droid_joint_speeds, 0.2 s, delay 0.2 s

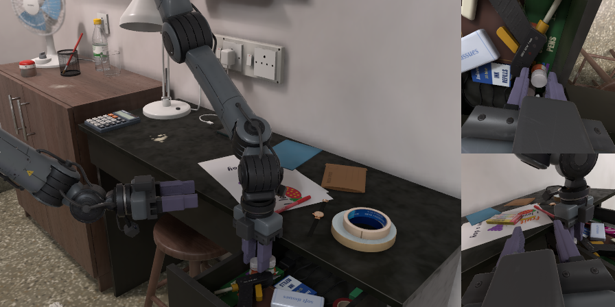R joints 2 7 -67 55 19 38 17, 336 118 184, 61 79 0, 79 -61 0, 50. L joints 25 2 -22 37 -21 -57 -58, 485 160 60, 0 0 -100, -100 9 0, 30. Torso joints 556. Base. Camera 953 -455 660, -60 68 -41, 75 66 0

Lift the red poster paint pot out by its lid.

[0.00, 0.00, 0.00, 0.00, 0.00, 0.00, 0.00, 0.47, 0.00, 0.00, 0.00, 0.00, 0.00, 0.00, 0.00, 1.00, 0.000, 0.000, 0.000, 0.00]
